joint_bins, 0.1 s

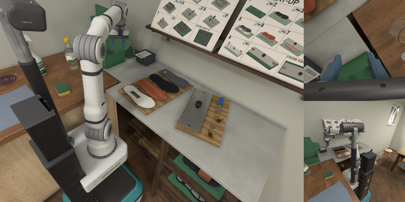R joints -34 3 86 8 85 -28, 417 278 237, 1 18 -98, -88 47 8, 50. Torso joints 345. Base. Camera -182 -516 711, 57 46 -68, 68 -73 8

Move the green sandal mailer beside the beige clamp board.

121 135 123 130 124 126 116 128 128 128 128
